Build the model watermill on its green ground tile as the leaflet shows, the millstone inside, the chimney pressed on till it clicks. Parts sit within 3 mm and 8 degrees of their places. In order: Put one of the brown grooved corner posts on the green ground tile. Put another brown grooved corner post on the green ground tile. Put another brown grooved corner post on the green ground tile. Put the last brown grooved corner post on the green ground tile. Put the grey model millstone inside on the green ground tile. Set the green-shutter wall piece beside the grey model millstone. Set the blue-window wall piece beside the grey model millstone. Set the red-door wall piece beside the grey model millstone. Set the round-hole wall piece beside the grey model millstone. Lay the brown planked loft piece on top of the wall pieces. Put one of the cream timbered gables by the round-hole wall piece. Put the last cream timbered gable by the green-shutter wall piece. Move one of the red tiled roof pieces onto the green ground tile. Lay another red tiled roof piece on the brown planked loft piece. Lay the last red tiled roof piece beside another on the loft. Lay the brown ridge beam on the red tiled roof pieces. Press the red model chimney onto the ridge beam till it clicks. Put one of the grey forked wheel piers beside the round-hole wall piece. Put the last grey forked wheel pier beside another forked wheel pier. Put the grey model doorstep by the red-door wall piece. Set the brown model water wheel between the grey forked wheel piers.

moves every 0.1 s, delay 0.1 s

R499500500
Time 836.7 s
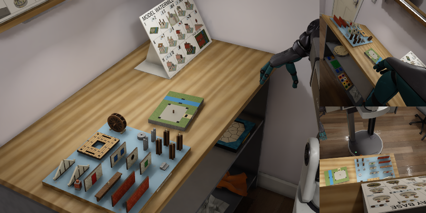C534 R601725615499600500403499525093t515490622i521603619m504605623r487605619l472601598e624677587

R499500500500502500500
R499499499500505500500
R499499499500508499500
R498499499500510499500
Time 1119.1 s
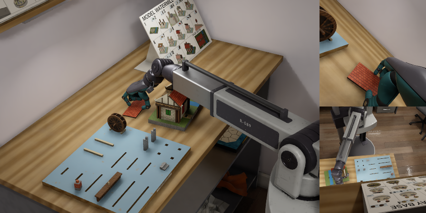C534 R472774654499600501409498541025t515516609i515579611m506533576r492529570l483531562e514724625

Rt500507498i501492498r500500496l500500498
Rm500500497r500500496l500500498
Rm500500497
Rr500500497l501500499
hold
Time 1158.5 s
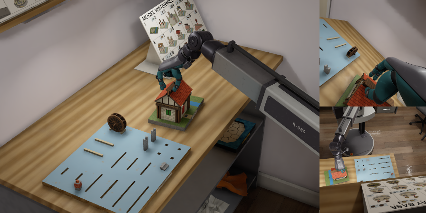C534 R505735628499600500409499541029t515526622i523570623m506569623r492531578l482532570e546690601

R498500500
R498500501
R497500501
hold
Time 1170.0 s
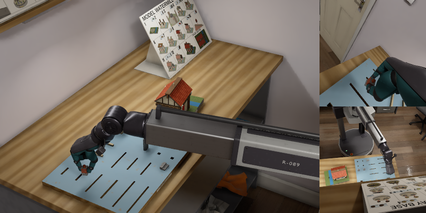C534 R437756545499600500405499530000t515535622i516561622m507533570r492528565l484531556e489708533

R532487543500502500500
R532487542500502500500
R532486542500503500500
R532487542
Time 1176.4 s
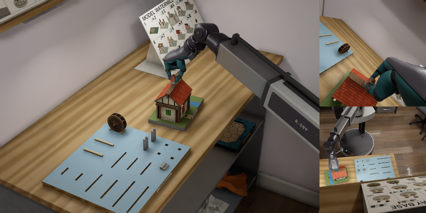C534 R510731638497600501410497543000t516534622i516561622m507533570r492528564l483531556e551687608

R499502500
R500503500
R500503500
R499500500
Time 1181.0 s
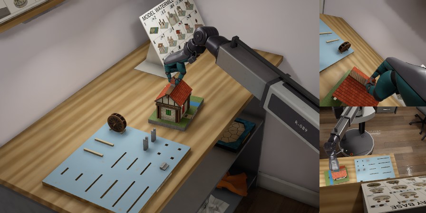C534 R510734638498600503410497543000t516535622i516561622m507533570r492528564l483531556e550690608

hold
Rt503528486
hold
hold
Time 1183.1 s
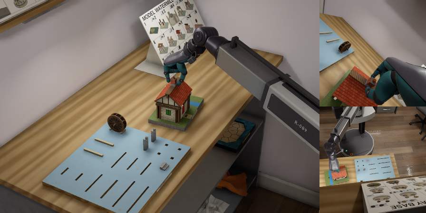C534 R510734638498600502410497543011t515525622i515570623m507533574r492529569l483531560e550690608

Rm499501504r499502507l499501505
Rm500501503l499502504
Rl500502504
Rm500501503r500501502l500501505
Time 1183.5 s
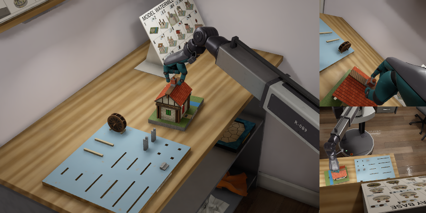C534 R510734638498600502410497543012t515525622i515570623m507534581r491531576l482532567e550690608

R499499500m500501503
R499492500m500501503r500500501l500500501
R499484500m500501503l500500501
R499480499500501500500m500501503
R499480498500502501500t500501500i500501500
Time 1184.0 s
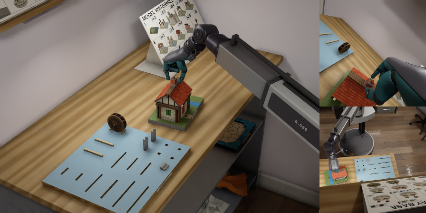C534 R510731638498600502410497543012t515525622i515570623m507536585r491531578l482532570e550687609

R497486494500505501500t501506499i501496500m500500499r500499498l501500499
R495495490499508501500t500499500i500502500m500500501r500500499l501500500
R492502485499512502500t500504499i500497500m500500499r500500499l501500500
R491506482499515503500t500496501i500502500m500500501l500500501
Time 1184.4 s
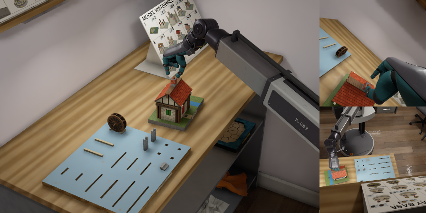C534 R509725636497600502413496549009t515528621i516568623m507536586r491531578l482532570e550683605

R490509479499517503500i500501500
R490511479499518502500
R490511479499519502500
R489511479499519503500
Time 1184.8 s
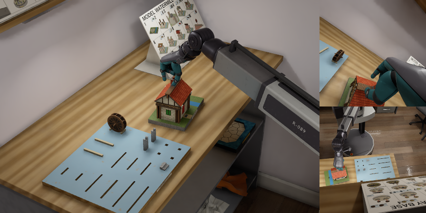C534 R505729628493600501428494569013t515525622i515570623m507536587r491531578l482532570e546687593

R489511478499518503500
R490511478499518503500
R490511478499518503500
R489511478499519503500
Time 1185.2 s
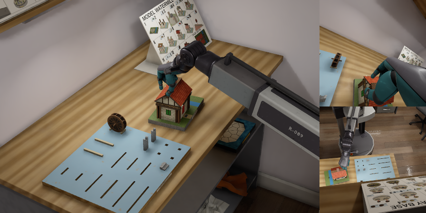C534 R501733619489599502449493586014t515525622i515570623m507536587r491531578l482532570e540691579

R489511479499519502500
R489511479499518502500
R490511478499518503500
R490511478499518503500
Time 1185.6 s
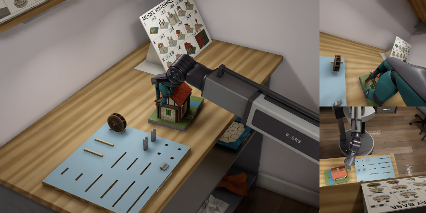C534 R496738610486599504474493596014t515525622i515570623m507536587r491531578l482532570e533696567

R490511478498519503500
R489511478498519503500
R489511478498519503500
R489511479499518502500
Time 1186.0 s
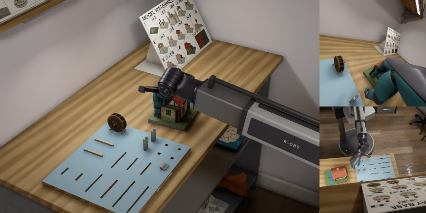C534 R492742601482598506501494600014t515525622i515570623m507536587r491531578l482532570e525699557

R490511479499518502500
R490511479498518503500
R489511479498518503500
R490512480499517502500
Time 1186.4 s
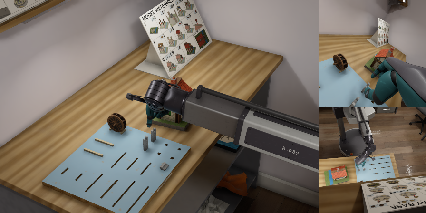C534 R488747592480597509528497596014t515525622i515570623m507536587r491531578l482532570e516703548

R491512483499515502500
R493511487499512502500
R496509493499507501500
R498509496
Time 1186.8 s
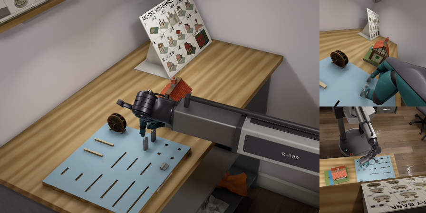C534 R485752585479597513549499587014t515525622i515570623m507536587r491531578l482532570e507707543

R499507499499500500500
R500504500
R500502501
hold
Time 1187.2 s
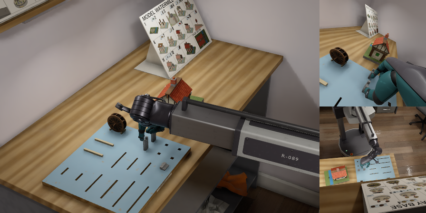C534 R484754584479597512551500586014t515525622i515570623m507536587r491531578l482532570e506709542

hold
hold
hold
hold
R500500501
hold
R500500501
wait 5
R499506501
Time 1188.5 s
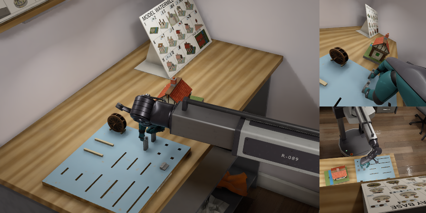C534 R484755584479597512551500586014t515525622i515570623m507536587r491531578l482532570e506709542

R498512502499501500500
R498515502
R499513501
R500509500
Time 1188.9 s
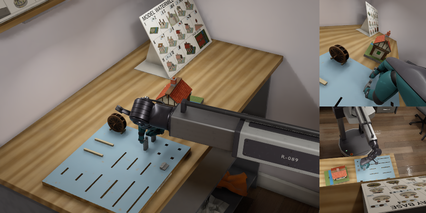C534 R484758584479597512551501586014t515525622i515570623m507536587r491531578l482532570e506712543

hold
hold
Rt500503500i500501500
Rt500506500i500498500
hold
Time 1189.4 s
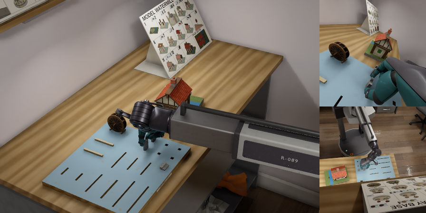C534 R484761584479597512551501586013t515525622i515571623m507536587r491531578l482532570e506714543

Rt500505500
Rt500505500i500498500
Ri500498500
Rt500505500i500498500
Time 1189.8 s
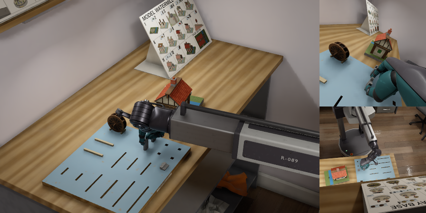C534 R484761584479597512551501586006t515531622i515568623m507536587r491531578l482532570e506714543

Rt500500499i500501500
Rt500507497i500494499m500500499r500500499l501500499
Rt501513494i502486497m500498496r500499496l501499497
R499499501t502517494i503482496l502499496
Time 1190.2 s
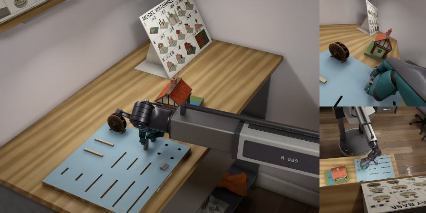C534 R484761584479597512551501586004t515533622i515569623m507536587r491531578l482532570e506714543

R499494501m500498496r500499496l502499496
R500489500m500498496r500499496l502500496
R500487500m500498496r500499496l501500496
R500488500m500499496r500499496l501499496
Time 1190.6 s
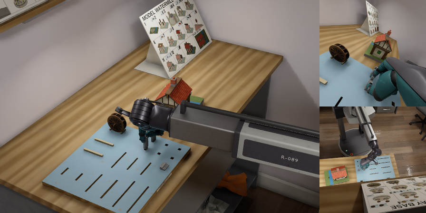C534 R484758584479597512551501586000t515535621i516567623m507534582r492530574l483531565e506712543

R499491501t502515494m500499496r500499496l501499496
R499494501m500499496r500499496l501500496
R499496501m500499496r500499496
Rm500499496r500499496
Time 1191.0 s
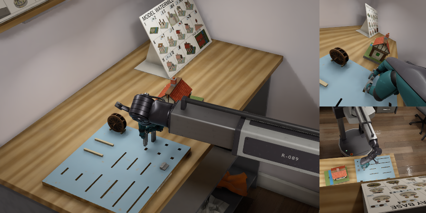C534 R484755584479597512551501586000t515535621i516567623m507533577r492529570l484530560e506709543

Rm500500496r500500496l500501499
R500500500
hold
Rm500501498r500500497
hold
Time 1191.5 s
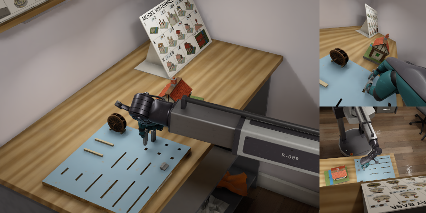C534 R484754584479597512551501586000t515535621i516567623m507532571r492528565l483531557e506708543

hold
R500494505500498500500
R500488512500494500500
R500485521501489500500
R500484529501486500500
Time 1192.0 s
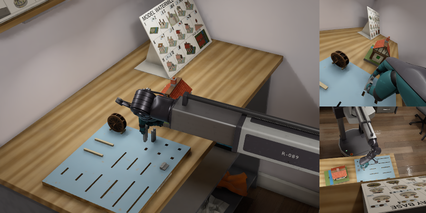C534 R484750587478597510546501589000t515535621i516567623m507533570r492528565l483531557e507706545

R500485535501483501500
R501486538501481501500
R502486537501480500500
R503485537501480500500
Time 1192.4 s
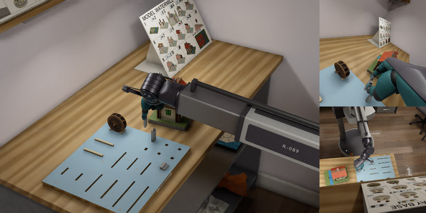C534 R484744601476597506523500597000t515535621i516567623m507533570r492528564l483531557e513701556

R504486537501480501500
R506486536501481501500
R507485536502481501500t503515494
R509486534502481501500
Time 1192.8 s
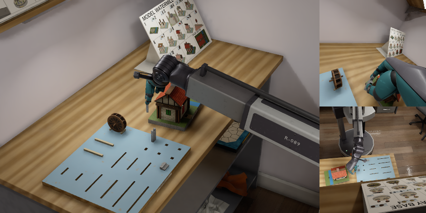C534 R486738616475597500494499600000t515535621i516567623m507533570r492528564l483531557e522696572

R511486533501480500500
R512486533501480500500
R514486532501481501500
R516486531501481501500
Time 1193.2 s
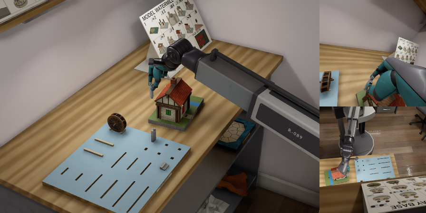C534 R491732630476597495466497594000t516535621i516567623m507533570r492528564l483531557e531691588

R519486530501480500500
R521486528501480500500
R524486526501481500500
R527485525501481500500
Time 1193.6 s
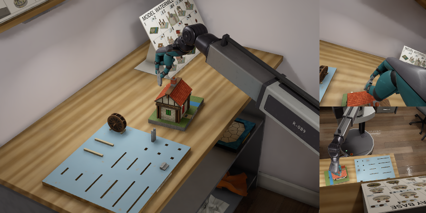C534 R499726642478597490441495581000t516535621i516567623m507533570r492528564l483531557e542686605

R528486523501481500500
R528487523501480500500
R526491522500481500500
R524496520500483500500
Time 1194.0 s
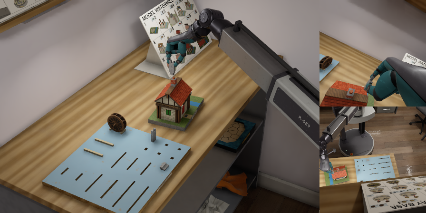C534 R511720651481597486421494561000t516535621i516567623m507533570r492528564l483531557e554681621

R520504517500487500500
R514514512500490500500
R508528507500494500500
R504540503500497500500
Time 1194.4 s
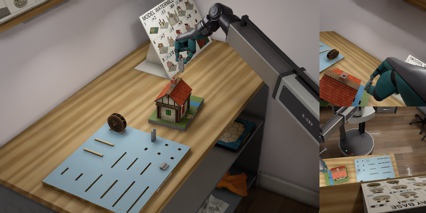C534 R519724658484597483411493546000t516535621i516567623m507533570r492528564l483531557e562682634

R502549501
R500553500
R499549499
R499540499
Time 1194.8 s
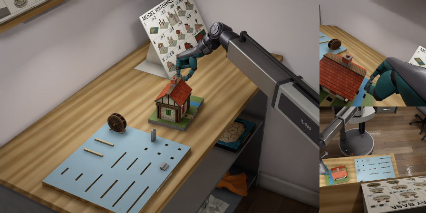C534 R520744658484597482411493544000t516535621i516567623m507533570r492528564l483531557e564699635

R499527500
R499516500
R499508500
R500505499
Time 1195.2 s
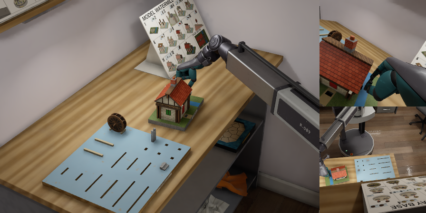C534 R520755658484597483411493544000t516535621i516567623m507533570r492528564l483531557e564710635

hold
hold
hold
Rt502514495i501483496
R499500500500499500500
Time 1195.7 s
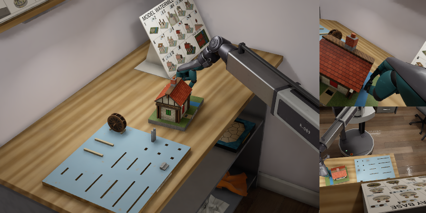C534 R520755658484597483411493545000t516535621i516567623m507533570r492528564l483531557e564711635

R498500499
hold
hold
hold
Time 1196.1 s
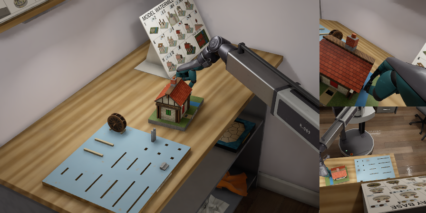C534 R520756658484597483410493544000t517534622i515566623m507533570r492528564l483531557e564711635

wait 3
R499500499500499500500
R498500497500497500500t500515494
R497501497500495500500
R496501497500494500500
R496501497500494500500
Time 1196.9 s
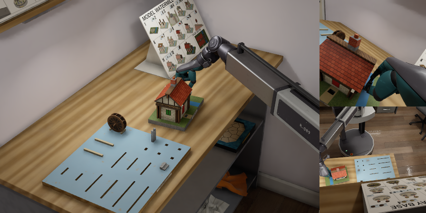C534 R519756657485597482409493540000t516535622i515566623m507533570r492528564l483531557e563711636

R496501496500494500500
R497501497500496500500
R498501498499498500500
R499502499
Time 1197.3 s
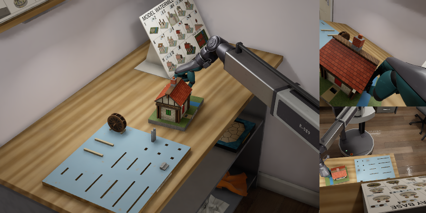C534 R518756656486597481406493533000t516535622i515566623m507533570r492528564l483531557e562712637

hold
R499501500
R499501500
R499502499
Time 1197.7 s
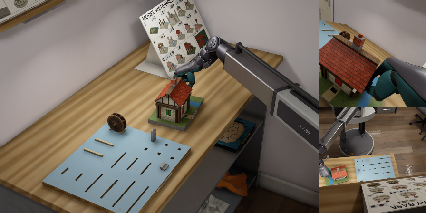C534 R518757656486597480406493532000t516535622i515566623m507533570r492528564l483531557e562712638

R499503499
R499500500
Rt500514495i503483496
hold
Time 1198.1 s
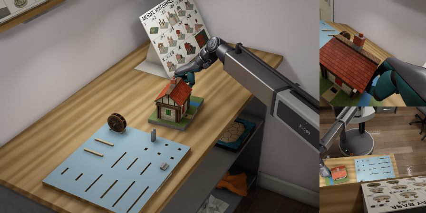C534 R518757656486597480406493532000t516535622i515566623m507533570r492528564l483531557e562713638

hold
hold
hold
R500498499
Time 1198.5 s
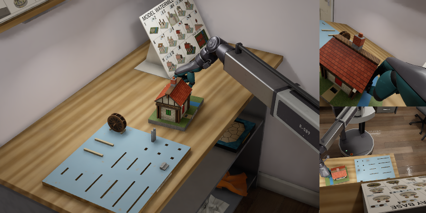C534 R518757656486597480406493533000t515535622i516566623m507533570r492528564l483531557e562713638

R500496499
hold
hold
hold
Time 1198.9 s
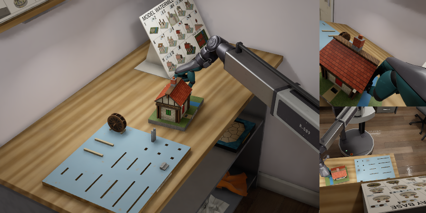C534 R518756656486597480406493533000t515534622i516566623m507533570r492528564l483531557e562712637

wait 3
R498500500t503514495
R497500500500500499500
R497501500500500498500
hold
R499501500
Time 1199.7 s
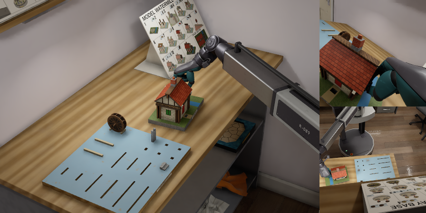C534 R518756656488597480406495533000t516534622i516566623m507533570r492528564l483531557e561712638

R500502499
hold
R499502500
R499502500
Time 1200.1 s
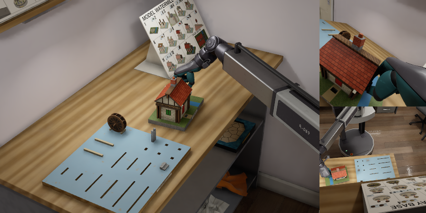C534 R518757656488597480406495533000t516534622i516566623m507533570r492528564l483531557e561712638

R499503500
R499500500
hold
hold
